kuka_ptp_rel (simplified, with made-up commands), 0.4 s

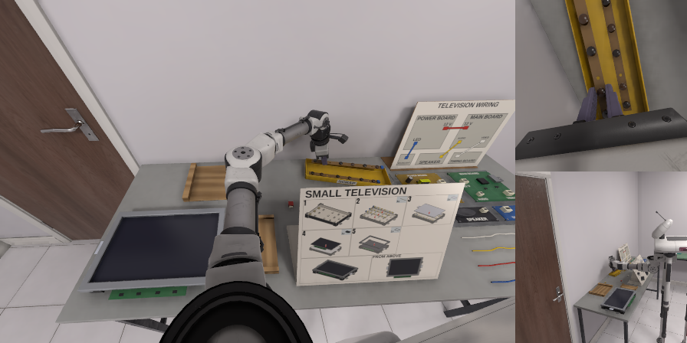R joints 6 86 91 58 -99 -68 56, 776 -464 62, -3 -37 -93, -89 42 -14, 17. Torso joints 635. Base. Camera 248 -20 628, 68 -18 -72, -25 -97 0

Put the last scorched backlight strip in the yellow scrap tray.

PTP_REL {A1 0.30, A2 -1.16, A3 0.19, A4 -0.63, A5 0.67, A6 0.72, A7 0.46}
GRIP(0.0)
